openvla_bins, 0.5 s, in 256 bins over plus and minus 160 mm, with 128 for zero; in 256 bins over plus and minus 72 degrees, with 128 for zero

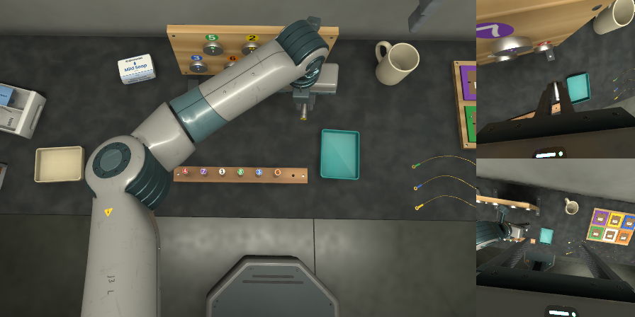R 331 -202 520, 0 20 98, 100 1 -1, 128. L 155 -127 823, 20 20 96, 97 8 -22, 15. Camera 928, 0 -20 -98

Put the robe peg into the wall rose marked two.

127 128 128 128 128 128 255 53 113 84 126 149 116 0
